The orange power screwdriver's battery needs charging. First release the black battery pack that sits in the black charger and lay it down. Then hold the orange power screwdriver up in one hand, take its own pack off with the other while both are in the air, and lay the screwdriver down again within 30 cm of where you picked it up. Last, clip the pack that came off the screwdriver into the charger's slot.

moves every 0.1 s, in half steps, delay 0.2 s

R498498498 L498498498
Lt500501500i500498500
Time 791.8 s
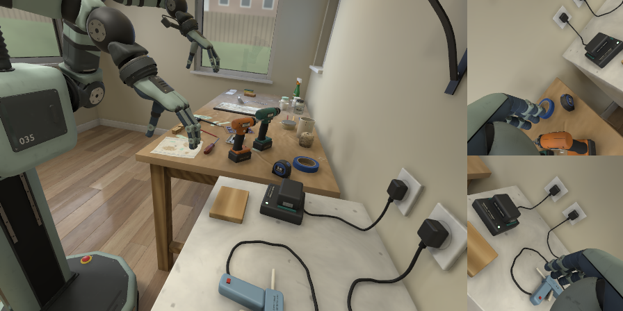C526 R475542353501600500598499481081t513490603i518589604m503590605r489590602e396480318 L474520456499600500402499520080t513510603i518411604m503411605r489410602e404475422

Lt500507497i500492496m500495498r500498499
Lt500513493i500486492m500490494r500492496
Lt499517489i500481487m500483488r500488493
Lt500514489i500486490m500487491r500483488
Li500491492m500491493
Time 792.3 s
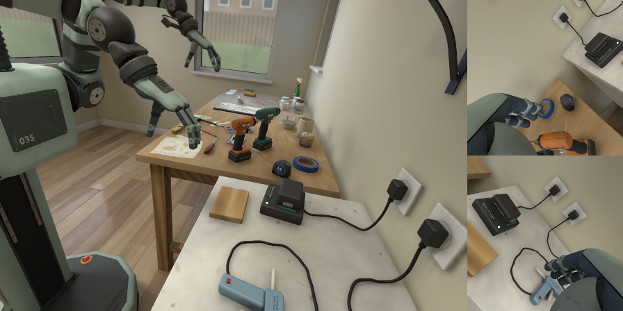C526 R475542353500600500598500481081t513490603i518589604m503590605r489590602e396480318 L474520456499600500402499520080t513520599i518403600m503403601r489405600e404475422

Lm500494495r500492493
Lt500502498i500498497m500496497
Lt500500499i500502500m500500501r500501500
L503500493502504498500t500499500i500504502m500501500r500502502
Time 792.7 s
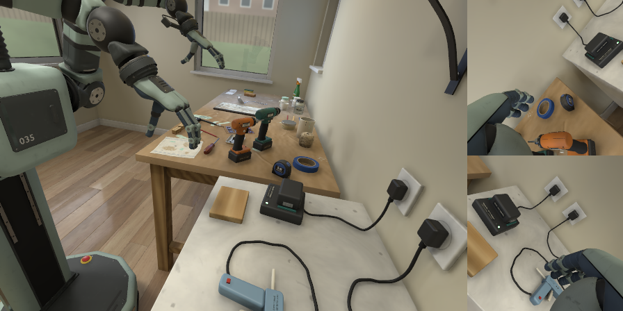C526 R475542353500600500598500481081t513490603i518589604m503590605r489590602e396480319 L474520456499600500402499520080t513531590i518390591m503390592r489390589e404475422

L513504483505512493500t500494504i500506504m500502501e495498497
L523508472510520488500t500499501i500499500m500502501e494500493
L529508465511526483500t500498502i500499500m500501501e505504487
L533510462510528481500t500492506i500504502m500504502
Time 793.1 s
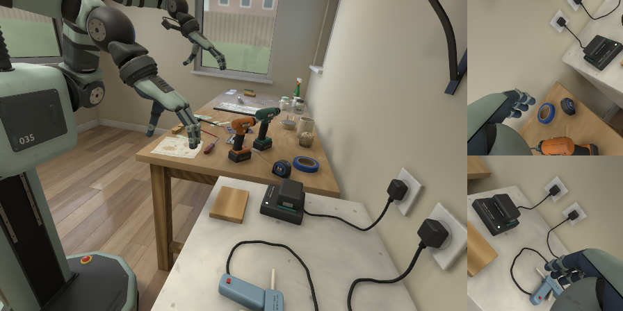C526 R475542353500600500598500481081t513490603i518589604m503590605r489590602e396480319 L476521454503600502403502526080t513528591i518395593m503391592r489391590e404474422

L536510461512530481500t500501500i500501501m500500501
L536512461512530481500i500499499
L536512459512530481500
L536512461512530481500e509504502
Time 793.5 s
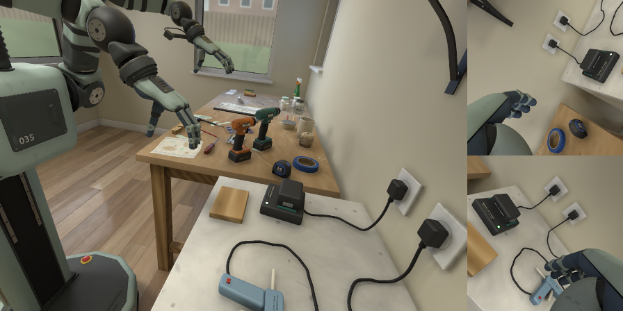C526 R475542352500600500598500481081t513490603i518589604m503590605r489590602e396480318 L485523446517598508412511547080t513526594i518395593m503393594r489392590e406476419

L536512461512530481500e510504508
L534510462512530481500
L536512461512530481500
L536512461512530481500
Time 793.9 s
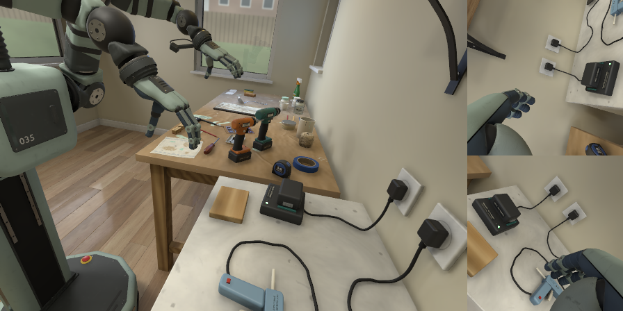C526 R475542352500600500598500481081t513490603i518589604m503590605r489590602e396480318 L494526438533594511427518566080t513529592i518393592m503392594r489392590e408477419

L536514461512530481500e524508515
L536514461512530481500e523506520
L534512462510530481500
L534514462512530481500
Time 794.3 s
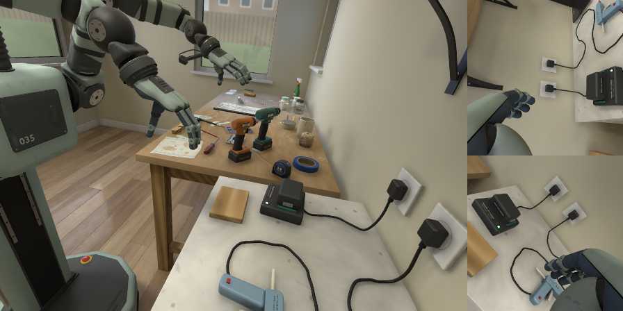C526 R475542352500600500598500481081t513490603i518589604m503590605r489590602e396480318 L503529430548587510447520582080t513529592i518393592m503392594r489392590e413479420

L538518459512530481500
L539524452512530481500
L535530447512532481500
L534536443512532481500
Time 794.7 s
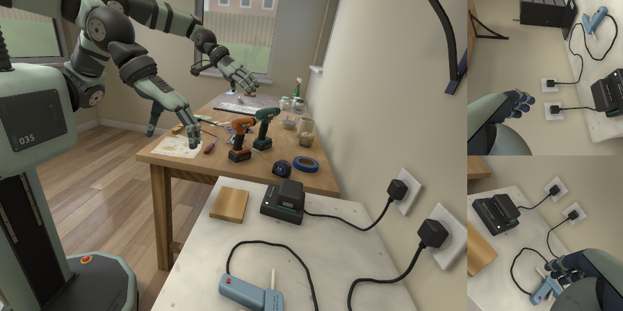C526 R475542352500600500598500481081t513490603i518589604m503590605r489590602e396480318 L512533421561579505470518594080t513529592i518393592m503392594r489392590e419482422

L536544439512530481500
L536552433512530481500
L537558428512530481500
L537562426512530481500
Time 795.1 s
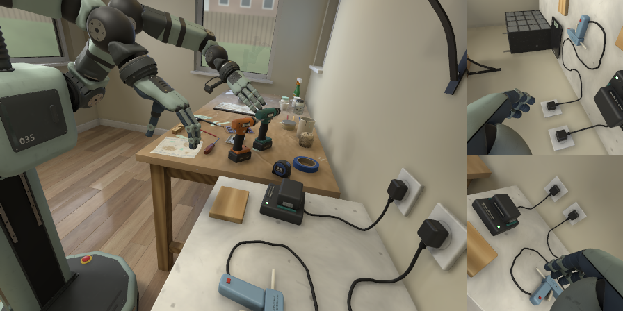C526 R475542353501600500598499481081t513490603i518589604m503590605r489590602e395480318 L520541408572570496494512599080t513529592i518393592m503392594r489392590e428489421

L536564422510530481500
L537566426511528483500
L539570438509524486500
L541570454506516488500
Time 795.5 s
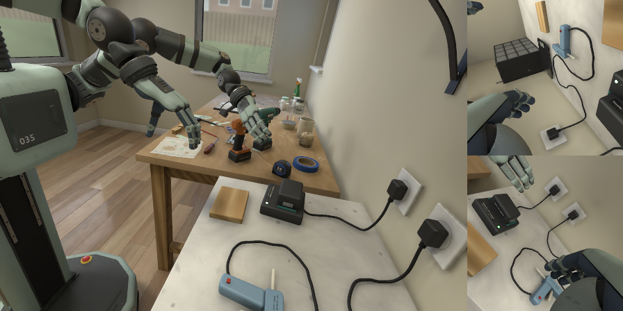C526 R475542352500600500598500481081t513490603i518589604m503590605r489590602e395480318 L529555391578560484518502598080t513529592i518393592m503392594r489392590e438501418

L541566472503508493500
L533556484
L525544490
L513526495
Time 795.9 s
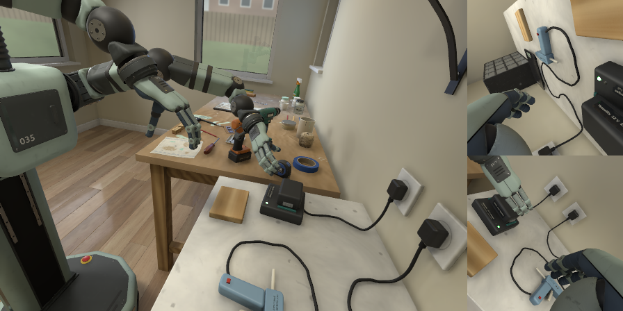C526 R475542352500600500598500481081t513490603i518589604m503590605r489590602e395480318 L539570382580556478528497596080t513529592i518393592m503392594r489392590e448517420

hold
hold
hold
hold
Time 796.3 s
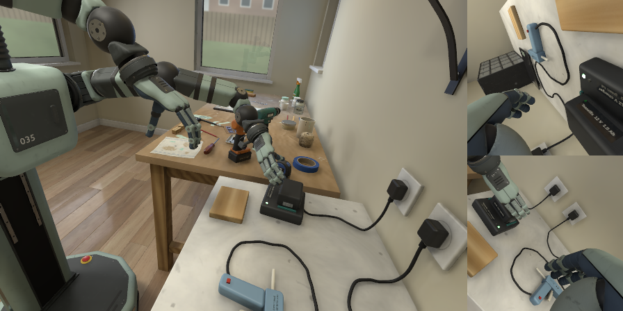C526 R475542352500600500598500481081t513490603i518589604m503590605r489590602e395480318 L542574382580556478528497596080t513529592i518393592m503392594r489392590e451526423

R498500500
L494498499
hold
hold
L496502499
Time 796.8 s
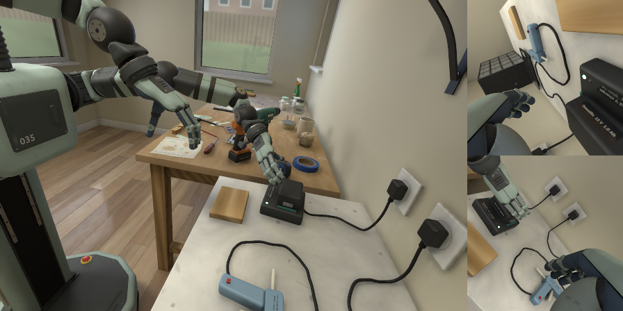C526 R475543353500600500598500481081t513490603i518589604m503590605r489590602e395480318 L541574381580556478528497596080t513529592i518393592m503392594r489392590e451525422

L502518498500500502500
L509534494501500504500
L513540495501500504500
L508540490501502504500
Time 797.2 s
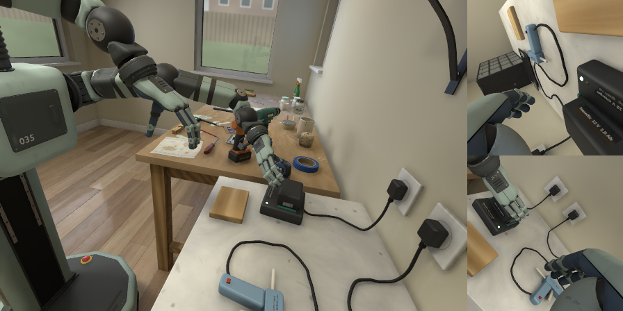C526 R474542352501600500598499481081t513490603i518589604m503590605r489590602e395480318 L542577381580557479528497596080t513529592i518393592m503392594r489392590e452527423

L507536494500500502500
L509528504500498502500
Re504504501 L507524503e497544507
L500514498e498520498
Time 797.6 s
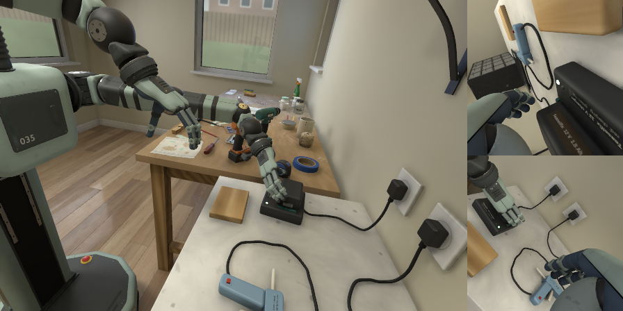C526 R475543353500600500598500481081t513490603i518589604m503590605r489590602e395480318 L546586380578559479528497596080t513529592i518393592m503392594r489392590e454544429

L493502495
hold
L493496497500500500500t500499501m500502501r500502501
Lt500499500i500503503m500506504r500505504
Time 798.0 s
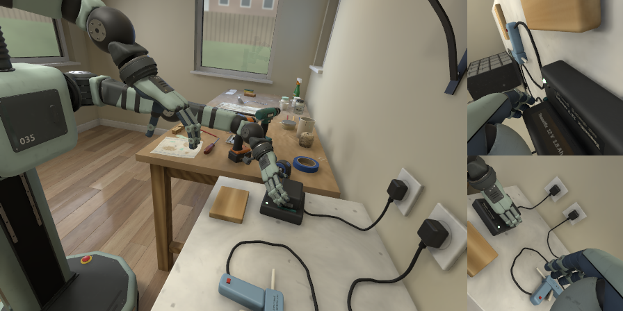C526 R475543353500600500598500481081t513490603i518589604m503590605r489590602e395480318 L547589380578559479528497596080t513529591i518393592m503392594r489392590e454551430

Lr500505504
Li500504503m500505504r500505504
Lt499500500i500505503m500505503r500505504
Li500505503m500505503r500505504
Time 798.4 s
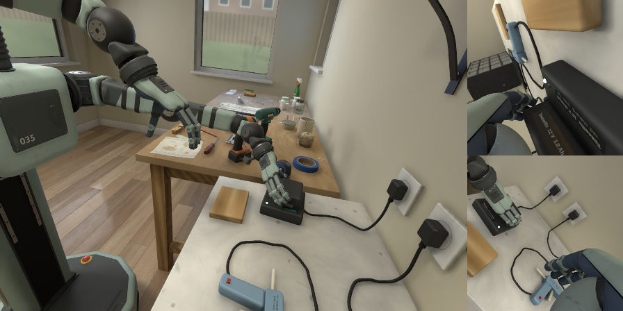C526 R475542353500600500598500481081t513490603i518589604m503590605r489590602e395480318 L547589380578559479528497596080t513529591i518396594m503397597r489396594e454551430

Li500503503m500505503r500506504
Li500503502m500504503r500507504
Li500504503m500504503r500507503
Li500505503m500505503r500507503
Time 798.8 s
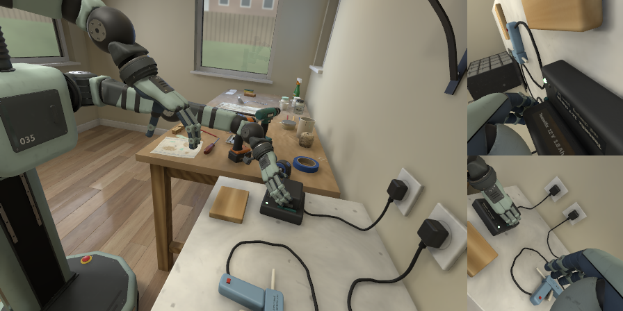C526 R475542353500600500598500481081t513490603i518589604m503590605r489590602e395480318 L547589380578559479528497596080t513529591i518400598m503403601r490403599e454551430

Li500499500m500506503r500506502
Lm500506502r500499500
Li500502501m500501500r500499500
Lt500493505i500508503m500503500r500502500
Lt500485509i500513505m500507501r500504501
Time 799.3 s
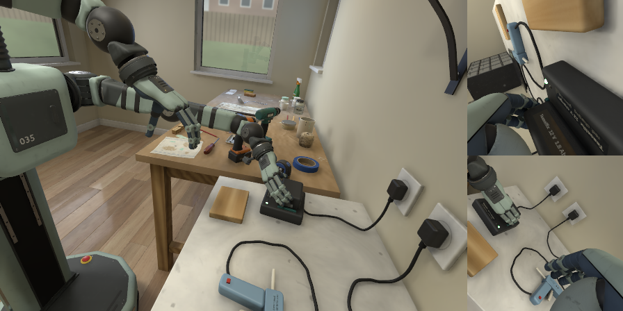C526 R475542352500600500598500481081t513490603i518589604m503590605r489590602e395480318 L547589380578559479528498596080t513529591i518401599m503409605r490408601e454551430

Lt500479511i499515505m500510501r500504501
Lm500510501r500504501
Lt499482506i499518506m500515501r500507502
L497500503t499483505i499519506m500516501r500508502
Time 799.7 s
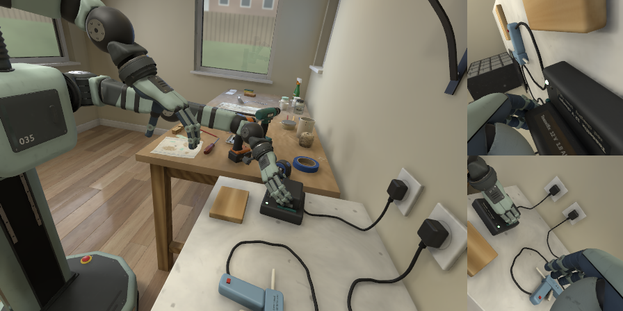C526 R474542352501600500598499480081t513490603i518589604m503590605r489590602e395480318 L546588379578559478528497596080t514518599i518408602m503411605r490411602e454550430

hold
Lt498485504r500505501
hold
L499490504
L499478504t497487503r501506501e502476502
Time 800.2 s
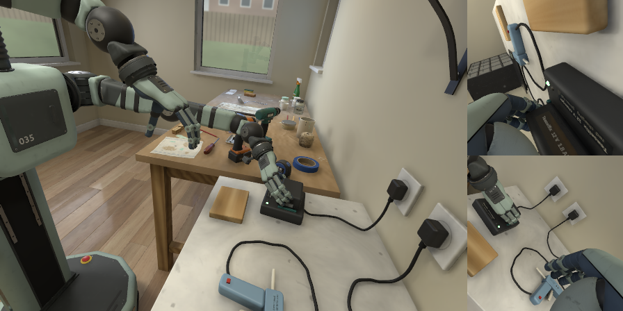C526 R474542352501600500598499481081t513490603i518589604m503590605r489590602e396480318 L546588379578559478529497596080t514516600i518406602m503413606r489412603e454550430

L497468503e504460501
L495462503e502464502
L492472500t494489503r501506501
L492486500
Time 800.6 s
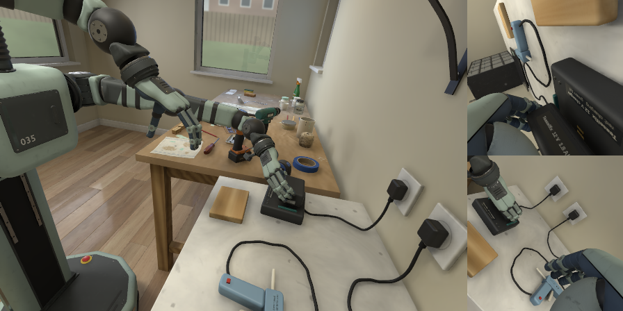C526 R475543353500600500598500481081t513490603i518589604m503590605r489590602e395480318 L547585380578560479528497596080t515515601i518407602m503413606r489413603e454545431

L492498500i499522506
hold
Li499520505m501514500
hold
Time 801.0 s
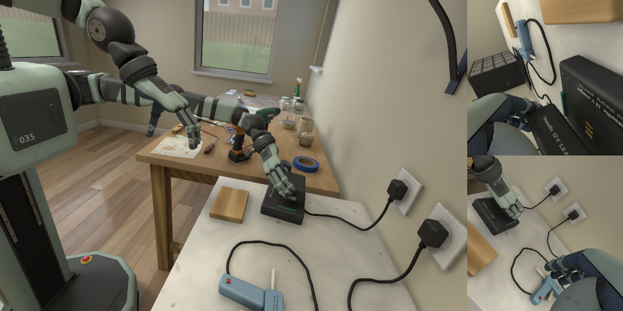C526 R475543353500600500598500481081t513490603i518589604m503590605r489590602e396479318 L547582380578559479528497596080t515517600i518406602m503414606r489414603e454543431

hold
L491494498
L489494498
L490494500
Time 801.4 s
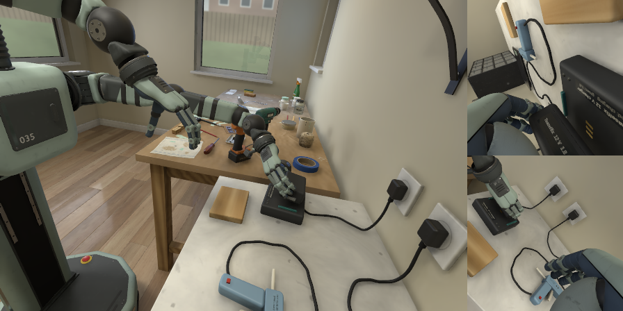C526 R475543353500600500598500481081t513490603i518589604m503590605r489590602e396479318 L547582380578559479528497596080t514518600i518408603m505415606r490418604e454542431

hold
hold
hold
L475484508
L458472524
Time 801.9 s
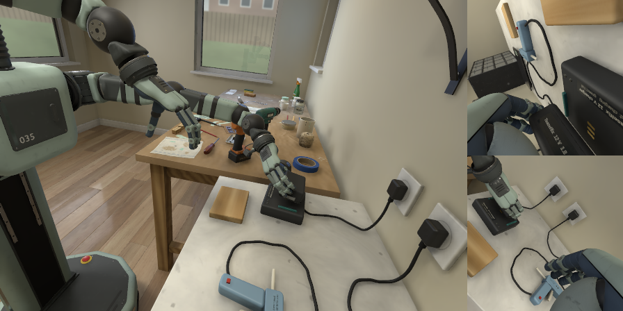C526 R475542353500600500598500481081t513490603i518589604m503590605r489590602e396479318 L546582380578559479528497596080t514518600i518408603m505415606r490418604e454540431

L448464551500496498500
L441476568500496498500e474412514
L444484588500492498500e476430528
L450496599502490498500t497486503i499519505m499513500
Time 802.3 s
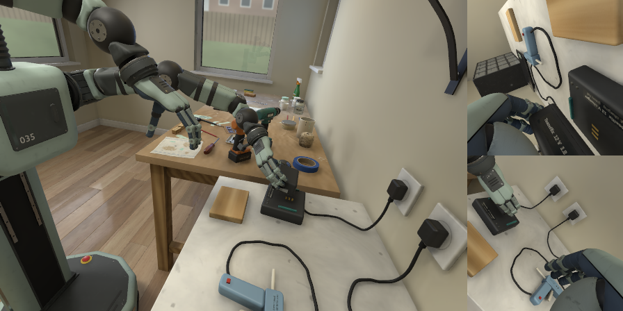C526 R475543352500600500598500481081t513490603i518589604m503590605r489590602e396479318 L540578385578559479527498596080t514518600i518408603m505415606r490418604e451522429

L451500601501490496500
L448504600499490496500
L441504595499488496500
L437506592501486496500
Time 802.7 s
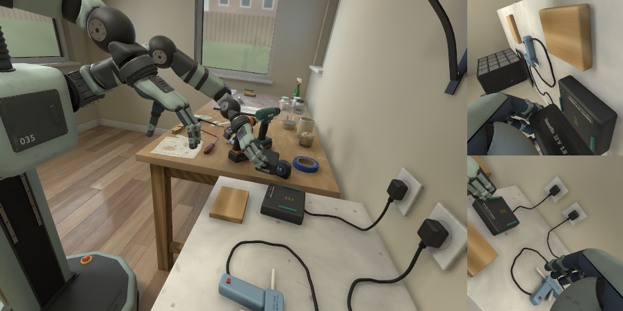C526 R475542353500600500598500481081t513490603i518589604m503590605r489590602e395480318 L529576405581557484521497598080t514517600i518408603m504415606r490418604e446508435

L431510587501486496500
L426512582501486494500
L424514581501484494500e481486551
L423516579499482494500e473486572
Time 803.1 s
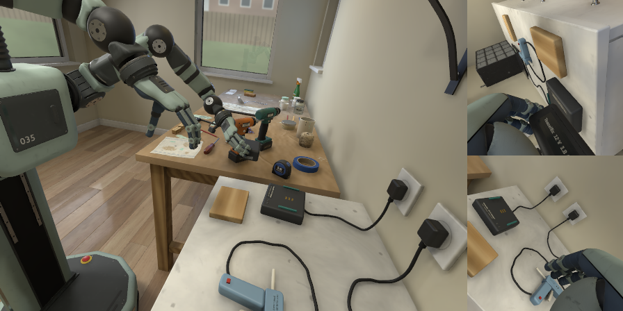C526 R475542353500600500598500481081t513490603i518589604m503590605r489590602e395480318 L517578426584554492511497599080t514517600i518408603m504416606r490418604e441502443

L421518579499482494500e463492592
L421520577501484494500e461502593
L432536571501488496500e468524593
L448558561501492496500e481550590
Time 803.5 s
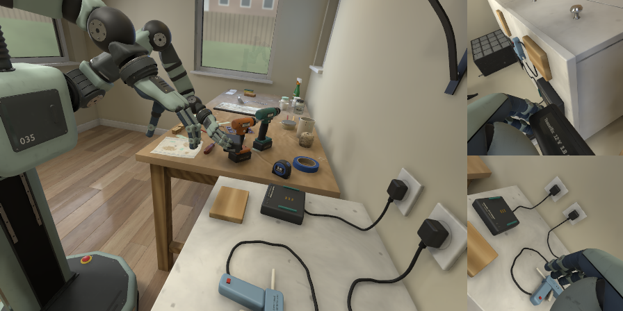C526 R475543353500600500598500481081t513490603i518589604m503590605r489590602e396480318 L501581444587549503498498600080t515517600i518408603m504416606r490418604e435499458

L465574547500494498500e498568572
L481576533e507572552
L490564521
L493548514
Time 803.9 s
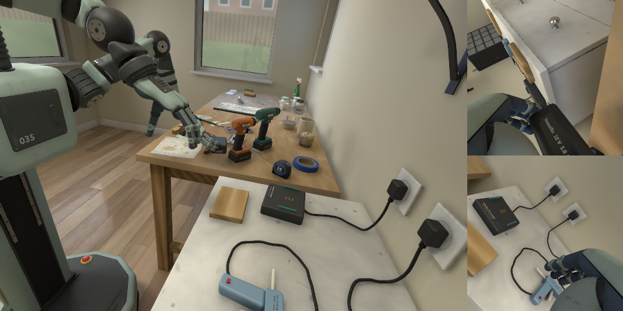C526 R474542353500600500598500481081t513490603i518589604m503590605r489590602e396480318 L490593458588547509490498600080t515517600i518408603m504416606r490418604e430508477

L493528506
L494508501
hold
hold
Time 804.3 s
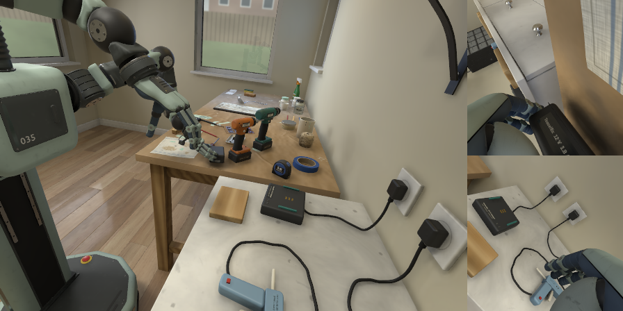C526 R475543353500600500598500481081t513490603i518589604m503590605r489590602e396480318 L489605462588547510490498599080t515517600i518408603m504416606r490418604e432519483

hold
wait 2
L502498498
L503498497
hold
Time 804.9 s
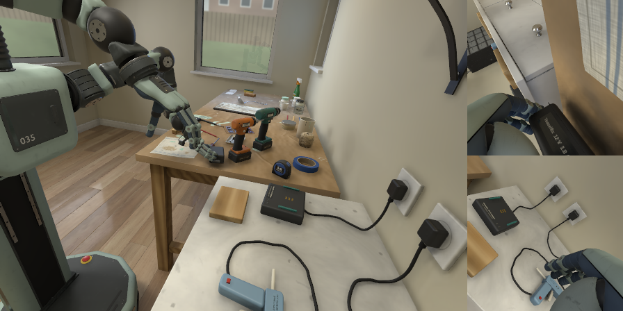C526 R475543353500600500598500481081t513490603i518589604m503590605r489590602e396480318 L489605462588547510490498599080t515517600i518408603m504416606r490418604e432519483

hold
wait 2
L498502498
L498506498
L498508498
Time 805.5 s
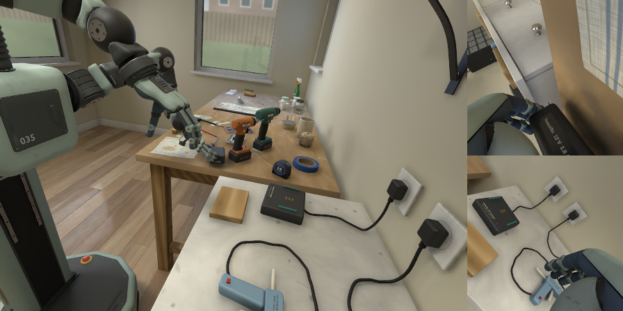C526 R475543353500600500598500481081t513490603i518589604m503590605r489590602e396480318 L489605462588547510490498599080t515517600i518408603m504416606r490418604e432519483

L497508497
L495510497
L496508499
L498508498
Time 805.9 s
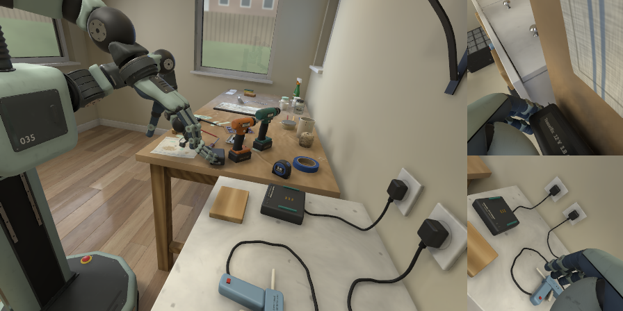C526 R475543353500600500598500481081t513490603i518589604m503590605r489590602e396480318 L489607462588547509490498599080t515517600i518408603m504416606r490418604e432521483

L498496498
hold
Lt496487503i501519505m499512500
hold
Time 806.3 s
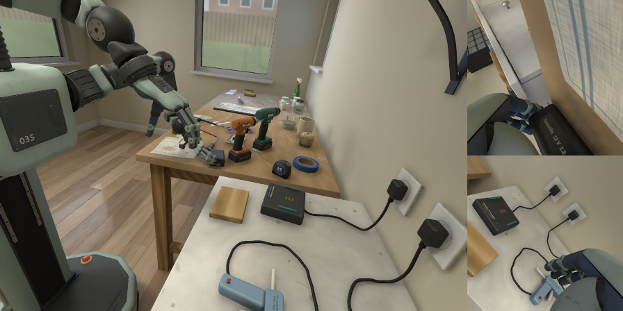C526 R474542353501600500598499481081t513490603i518589604m503590605r489590602e396480318 L489608461588547509490499599080t514517600i518408603m504416606r490418604e433522484

hold
hold
Li499518504
L498498500t498493503i500508503m499506501
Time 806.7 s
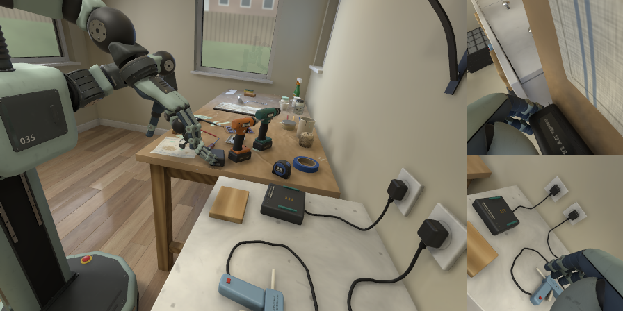C526 R475543353500600500598500481081t513490603i518589604m503590605r489590602e396480318 L489608461588547509490499599080t514517600i519409603m504416606r490418604e433522483

Lt500501500i500501500m500499500r500499500
L498498498i500499500
Lt500499500r500499500
Lt499499500i500499500m500499500r500498500
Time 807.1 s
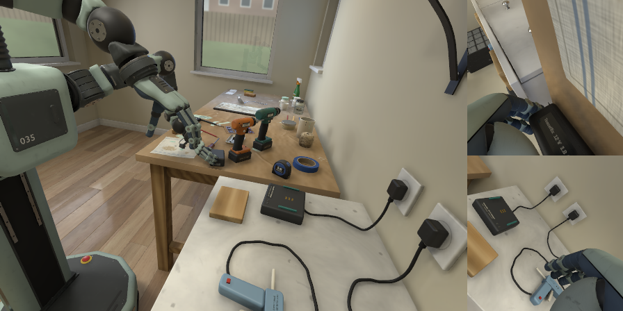C526 R475542353500600500598500481081t513490603i518589604m503590605r489590602e396480318 L489608462588547509490499599080t514520599i519408603m504415606r490418604e432522484

Lt499500499i500499499m500498500r500498500
Lt501503497i500495496m500493497r500492498
L498498498t497506495i500492493m500488493r500486494
Lt494505496i499494496m499489494r500489495
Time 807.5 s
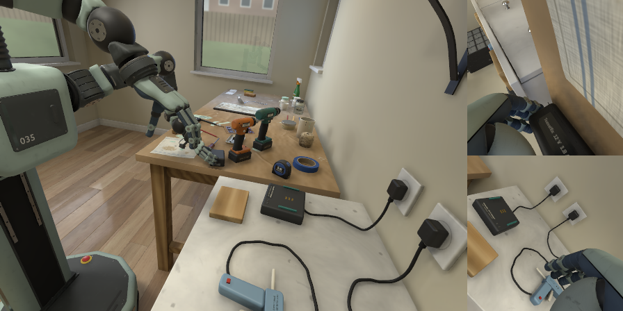C526 R475542353500600500598500481081t513490603i518589604m503590605r489590602e396480318 L489608462588547510490499599080t515521598i519406602m504412606r490416604e432522484

Lt497501499i499498499r500491495
L491482498t499502498i499498499m499495497r500492495
L479456497t500501499i499500500m500499499r500496498
L472428496498498502500t500496502i500504502m500505503r500506504
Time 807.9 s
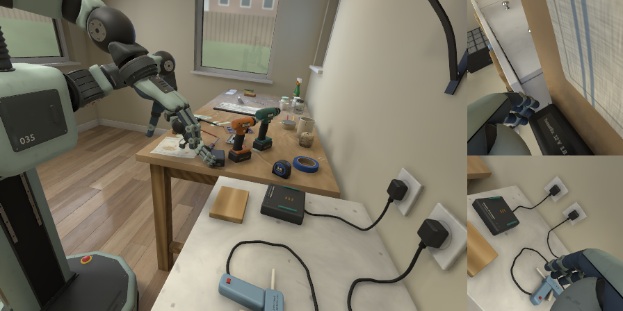C526 R475543353500600500598500481081t513490603i518589604m503590605r489590602e396480318 L489608462588547510490498599080t512526594i518400597m503400600r490402597e433522484

L474410495498494509500t501492506i500508505m500510506r500512507e469406470
L491412496493488516500t501489507i500510506m500512505r500513505
L510424500491480523500t500491505i500510505m500511503r500506502
L523436503487476525500t500493504i500509504m500504501r500504501
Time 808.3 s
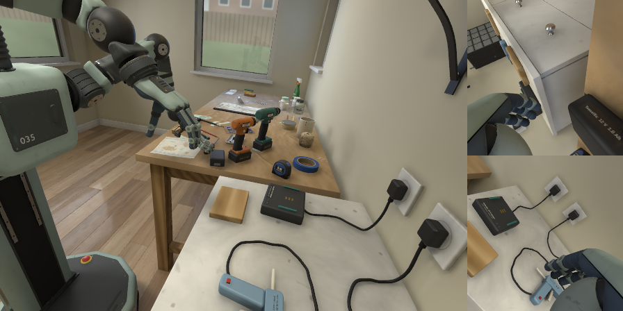C526 R475542353500600500598500481081t513490603i518589604m503590605r489590602e396480318 L485592461585551511487499599080t513522597i518404600m503406603r490407601e428508480

L528438504488476527500t500493504i500503502m500503501r500503500
L528438504488476527500t500494503i500501501
L527438502488476527500t500495502i500502501
L527440502488476527500t500496502m500501500
